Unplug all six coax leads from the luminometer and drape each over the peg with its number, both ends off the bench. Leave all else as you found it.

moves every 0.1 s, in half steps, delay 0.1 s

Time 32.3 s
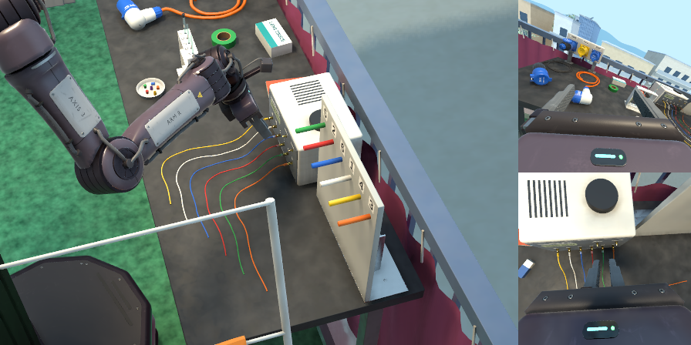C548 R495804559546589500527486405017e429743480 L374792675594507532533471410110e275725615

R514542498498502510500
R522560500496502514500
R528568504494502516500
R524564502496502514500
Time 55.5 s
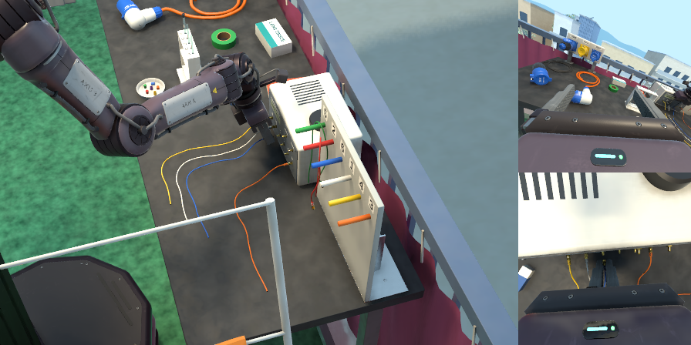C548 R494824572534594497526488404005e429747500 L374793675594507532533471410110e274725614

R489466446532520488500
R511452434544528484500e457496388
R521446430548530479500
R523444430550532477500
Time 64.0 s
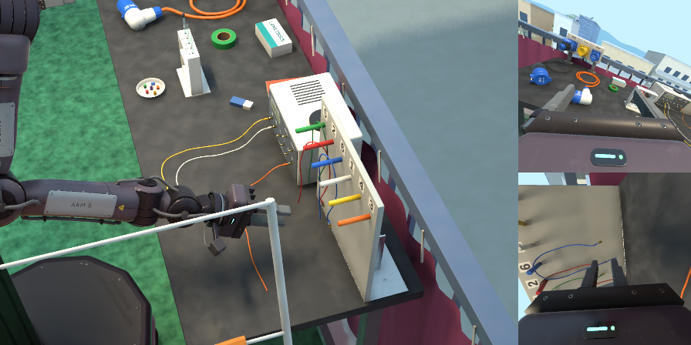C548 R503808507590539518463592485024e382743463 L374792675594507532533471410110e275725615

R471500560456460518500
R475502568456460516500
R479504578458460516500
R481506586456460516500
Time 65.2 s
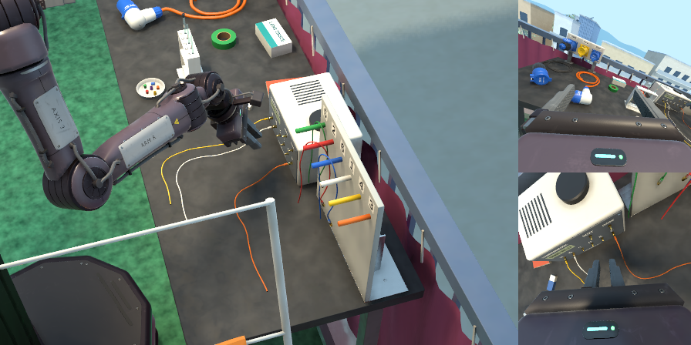C548 R490811563544589512503512401017e421748484 L374792675594507532533471410110e275725615

R499518582462466512500
R519536564472474510500
R530546538484484508500
R536546514494494504500
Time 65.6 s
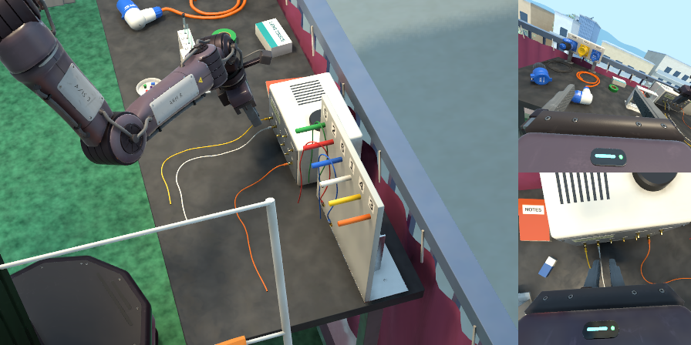C548 R491817580535594497526487404017e431746506 L373793675594507532533471410110e275725615

R532540502
R522532500
R514520498
hold
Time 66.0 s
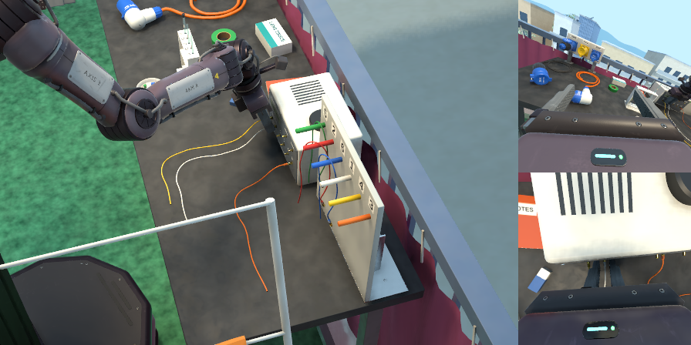C548 R498824581533594496527486405017e434743512 L374792675594507532533471410110e274725614

hold
R500502498
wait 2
R500502498500500500483
hold
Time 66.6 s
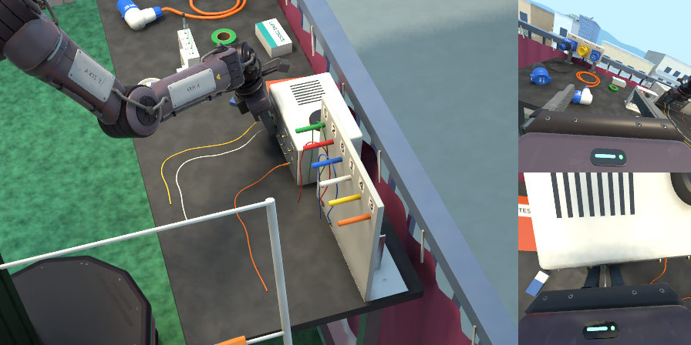C548 R498825581533594496527486405017e434743512 L374792675594507532533471410110e275725615

hold
hold
hold
hold
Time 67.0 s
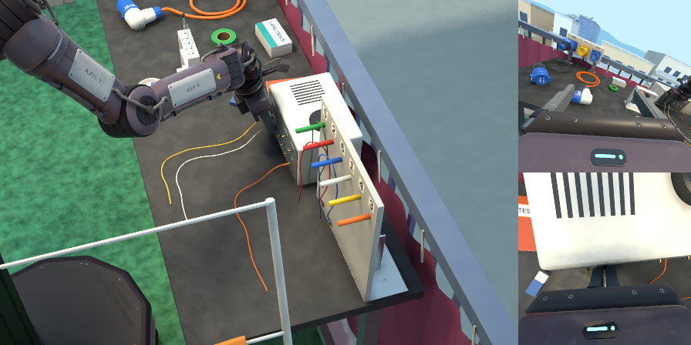C548 R498825581533594496527486405005e434743512 L374792675594507532533471410110e275725615

R494500496
R484502492
R468500486502500500500
R452498479502502500500
R464488462512508494500
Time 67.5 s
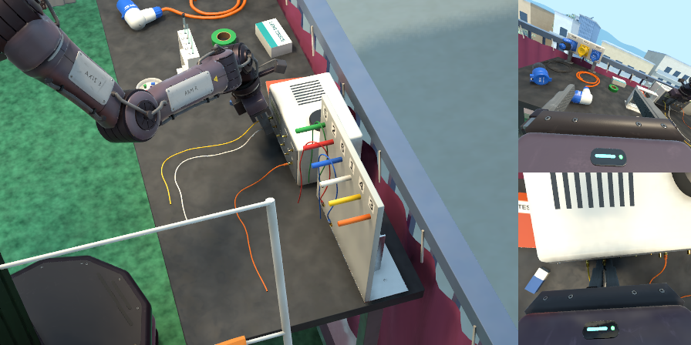C548 R494825580534594497527487405005e430746506 L374793675594507532533471410110e274725614

R487474444526516488500
R509462428536522486500e469502382
R521454420542526484500
R527450416546528482500
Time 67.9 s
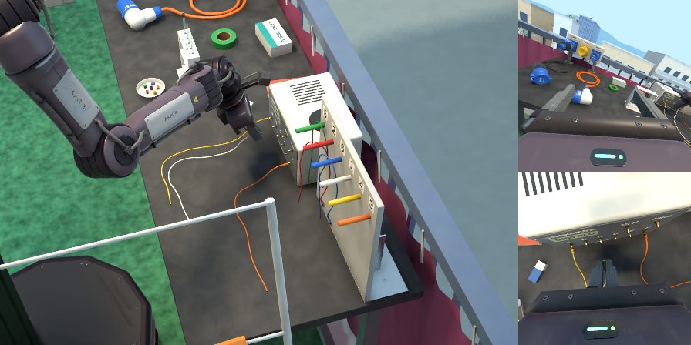C548 R492818567542590511514505401005e423747482 L373792675594507532533471410110e275725615

R527446416548530479500
R527444416546530480500
R527444416546528480500e453462413
R527444414546528480500e451460423
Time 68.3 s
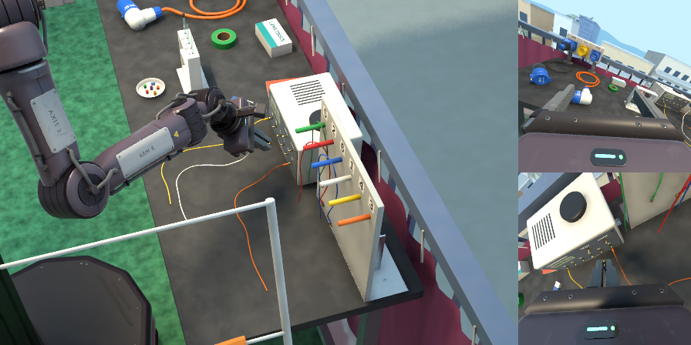C548 R497806549559576529495539408005e412740460 L373792674594507532533471410110e275725615

R527444412546530480500e445464435
R529444410546530480500e443468451
R529442410546530480500e442472463
R527442408546530480500e440480475
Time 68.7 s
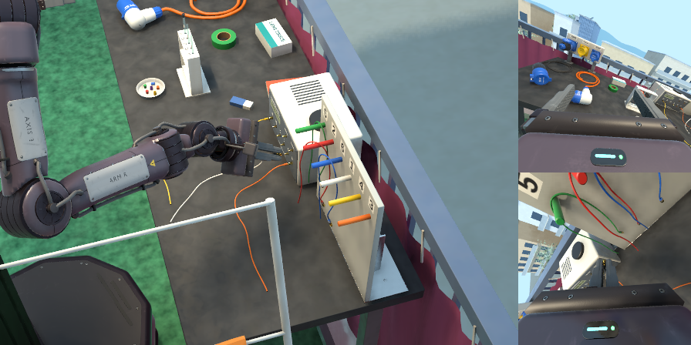C548 R503793530576554537485569429005e400733449 L374792675594507532533471410110e275725615

R525442408546530478500e440488487
R525444406546530478500
R525444404546530480500
R523444404546530482500
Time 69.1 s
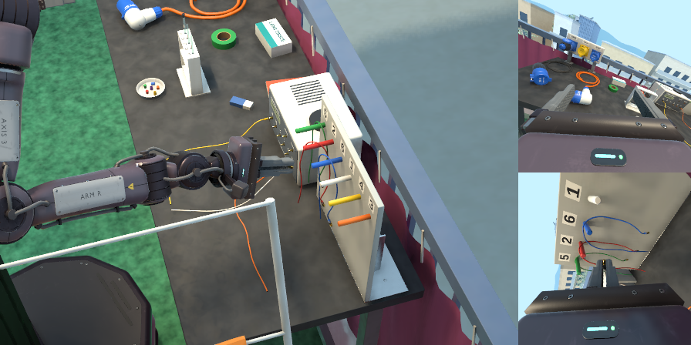C548 R509780510590529533485591461005e387732448 L374792675594507532533471410110e275725615

R521446406544528482500
R517454418538524482500e470512516
R513466438528520486500e482510514
R508480462518512492500
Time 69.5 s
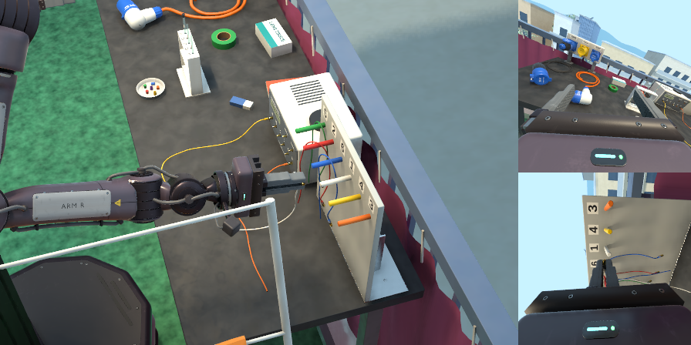C548 R513768492598508520493600493005e380734451 L374792674594507532533471410110e275725615

hold
hold
hold
hold
